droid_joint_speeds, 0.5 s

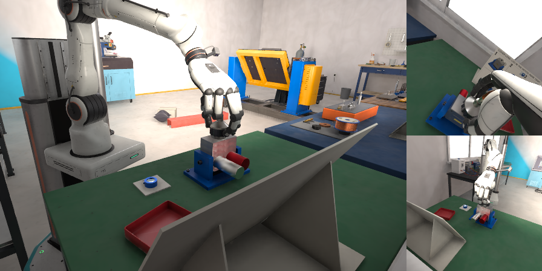R joints -8 -2 109 -36 49 28, 620 43 160, 1 2 -100, 95 -33 0, 66, tips 22 23 176, 34 110 178, 9 110 178, -14 57 93, -30 55 85. Torso joints 395. Camera 927 -580 381, -47 81 -34, 86 51 3

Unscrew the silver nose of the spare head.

[-0.29, 0.41, -0.48, -0.88, 1.30, 1.28, 0.51, 0.000, 0.000, 0.000, 0.000, 0.000, 0.000, 0.000, 0.000, 0.000, 0.000, 0.000, 0.000, 0.000, 0.000, 0.000, 0.000]
